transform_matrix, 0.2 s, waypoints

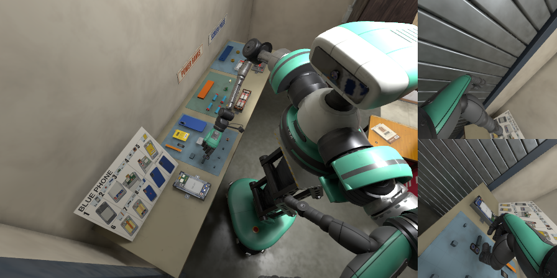R 353 -186 63, 32 5 -95, 53 82 22, 10, tips 18 29 106, 18 64 108, 6 44 74, -10 41 66, -21 39 59. L 332 321 687, 73 -55 -40, -62 -79 -4, 96, tips 15 12 123, 21 -106 124, 4 -106 125, -13 -107 122, -28 -104 102. Base. Camera 432 342 1000, -8 -55 -83, -98 17 -2
right matrix: -0.789 0.526 0.319 0.353 0.569 0.821 0.054 -0.186 -0.233 0.224 -0.946 0.063; gripper: 0.010; thumb: 0.018 0.029 0.106; index: 0.018 0.064 0.108; middle: 0.006 0.044 0.074; ring: -0.010 0.041 0.066; little: -0.021 0.039 0.059
left matrix: 0.297 -0.616 0.730 0.332 -0.273 -0.787 -0.553 0.321 0.915 -0.035 -0.402 0.687; gripper: 0.096; thumb: 0.015 0.012 0.123; index: 0.021 -0.106 0.124; middle: 0.004 -0.106 0.125; ring: -0.013 -0.107 0.122; little: -0.028 -0.104 0.102
base: 0.000 0.000 0.000

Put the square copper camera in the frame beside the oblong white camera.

right matrix: -0.806 0.542 0.239 0.309 0.563 0.826 0.029 -0.219 -0.182 0.158 -0.971 0.059; index: 0.018 0.065 0.108; middle: 0.006 0.043 0.075; little: -0.021 0.039 0.060
left matrix: 0.298 -0.615 0.730 0.332 -0.273 -0.788 -0.552 0.321 0.915 -0.035 -0.402 0.686
